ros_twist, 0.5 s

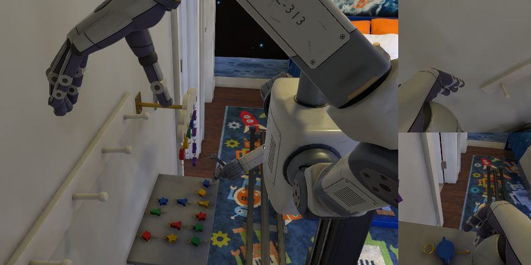R 255 -535 50, 52 -16 -84, -30 -95 0, 37, tips 15 11 124, 15 83 125, 7 43 74, -10 40 66, -21 39 60. L 414 368 921, 0 0 -100, -100 0 0, 96, tips 15 12 123, 21 -106 124, 4 -106 125, -13 -107 122, -28 -104 102. Base. Camera 310 763 1120, 1 -85 -53, -100 -1 0

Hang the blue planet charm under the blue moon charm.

right_twist: {linear: {x: 0.000, y: 0.000, z: -0.007}, angular: {x: 0.02, y: 0.04, z: 0.00}}
right_gripper: {position: 0.037}
right_thumb: {thumb_x: 0.000, thumb_y: 0.000, thumb_z: 0.000}
right_index: {index_x: 0.000, index_y: 0.000, index_z: 0.000}
right_middle: {middle_x: 0.000, middle_y: 0.000, middle_z: 0.000}
right_ring: {ring_x: 0.000, ring_y: 0.000, ring_z: 0.000}
right_little: {little_x: 0.000, little_y: 0.000, little_z: 0.000}
left_twist: {linear: {x: 0.000, y: 0.000, z: 0.000}, angular: {x: 0.00, y: 0.00, z: 0.00}}
left_gripper: {position: 0.096}
left_thumb: {thumb_x: 0.000, thumb_y: 0.000, thumb_z: 0.000}
left_index: {index_x: 0.000, index_y: 0.000, index_z: 0.000}
left_middle: {middle_x: 0.000, middle_y: 0.000, middle_z: 0.000}
left_ring: {ring_x: 0.000, ring_y: 0.000, ring_z: 0.000}
left_little: {little_x: 0.000, little_y: 0.000, little_z: 0.000}
cmd_vel: {linear: {x: 0.000, y: 0.000}, angular: {z: 0.000}}
